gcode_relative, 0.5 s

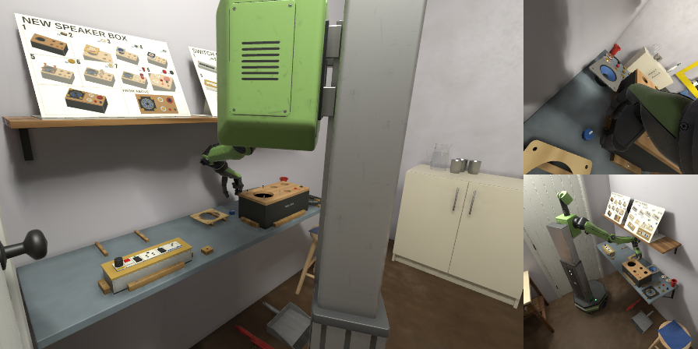R 361 -647 861, -10 7 -99, -54 -84 0, 41, tips 14 19 124, 23 75 125, 6 75 125, -10 40 66. Base. Camera -60 488 1271, 23 -94 -25, -97 -25 3

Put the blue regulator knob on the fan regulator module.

G91 G1 X1.8 Y1.9 Z-13.4 A-3.2 B-5.0 C-6.9 S41.3
